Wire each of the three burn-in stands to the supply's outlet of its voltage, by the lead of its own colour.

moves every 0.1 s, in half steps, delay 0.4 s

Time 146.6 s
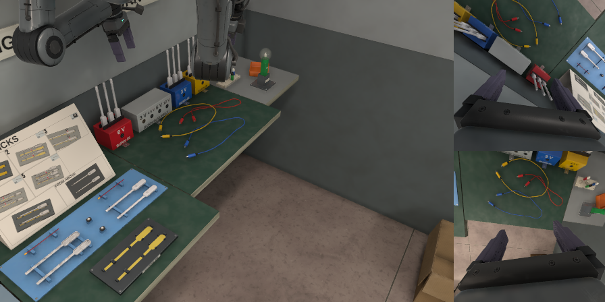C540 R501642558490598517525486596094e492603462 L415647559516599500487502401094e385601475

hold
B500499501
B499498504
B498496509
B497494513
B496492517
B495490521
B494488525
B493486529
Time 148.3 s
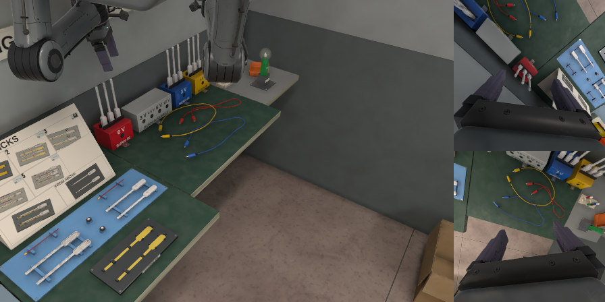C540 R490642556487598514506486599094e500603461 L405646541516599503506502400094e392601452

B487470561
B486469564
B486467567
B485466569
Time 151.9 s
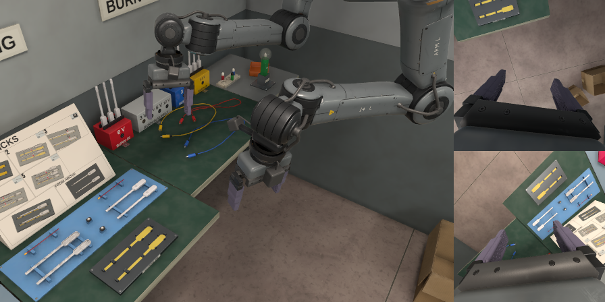C540 R464642459494598482410487458094e544603513 L519647392490599512584502554094e603601423

B490478545
B491480541
B492482537
B492484533
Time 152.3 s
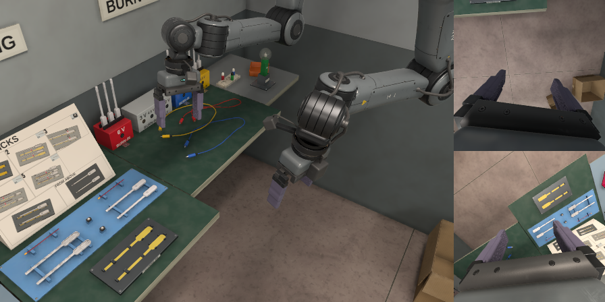C540 R472642452497598481419487443094e541603519 L538647395488599510574502568094e615601441

B493486529
B494488526
B495490522
B496492517
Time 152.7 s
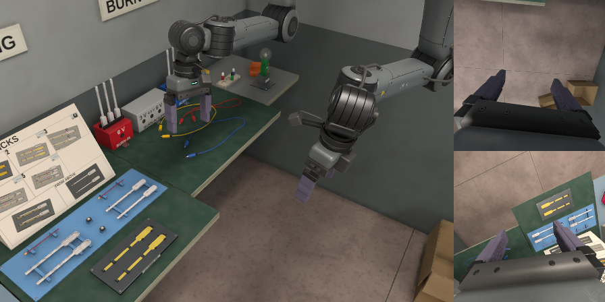C540 R479642448499598481427486433094e538603523 L551647400486599509564502577094e621601455

B497494513
B498496509
hold
hold
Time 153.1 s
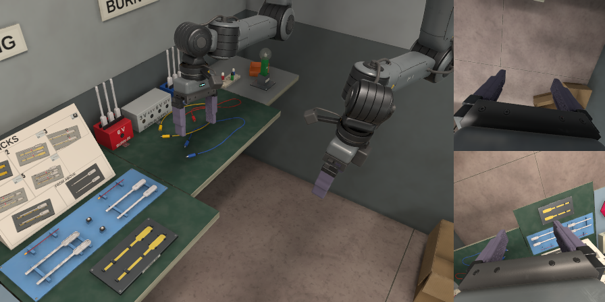C540 R483642446501598481433486427094e536603526 L559647404486599507558502582094e625601465

hold
hold
R496500501500496503500
R490500500500490507500
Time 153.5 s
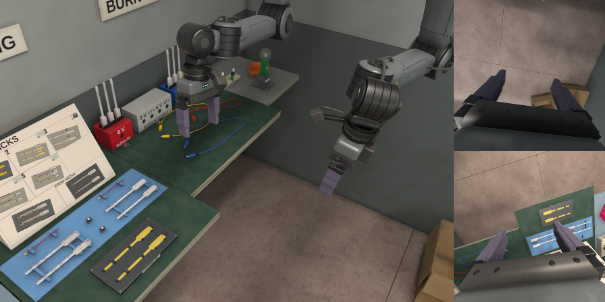C540 R485642445502598481435486425094e535603527 L562647406486599507555502583094e626601468

R483502501501484514500
R474502502500476520500
R468502504502470526500
R464502502503462530500
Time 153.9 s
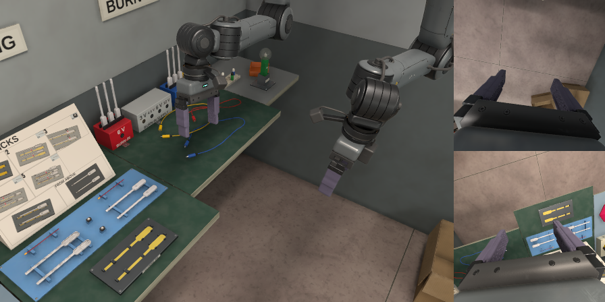C540 R484642445501598481436486425094e535603527 L562647406486599507556502583094e626601468

R460502503506456534500
R455500504509450538500e459498529
R451500505513442543500e457496533
R452500507517438545500e456494541
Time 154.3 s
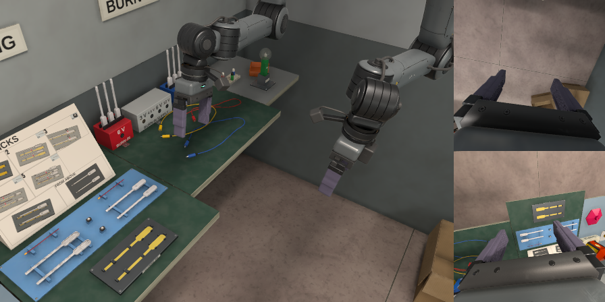C540 R479642445490598481453478415094e531604531 L562647406486599507556502583094e626601468

R452500509521434547500e451492548
R451502512526428550500e449488552
R454506515530424552500e450484556
R457506520534422554500e448480560
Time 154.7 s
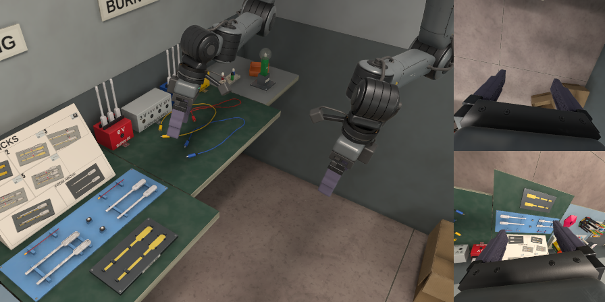C540 R469643446469593479496477403094e523604538 L562647405486599507556502583094e626601468

R461510525539422554500e448476563
R466514531544422554500e448470563
R469518539550420555500e452464565
R475524550551422554500e454460568
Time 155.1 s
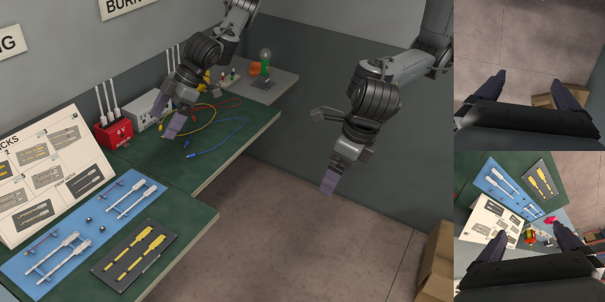C540 R458643449448581474552506415094e512601549 L562647406486599507556502583094e626601468

R478528560553424553500e458454570
R482530569556424553500e461450570
R487532578556426550500e465446570
R490536589555428549500e472444569
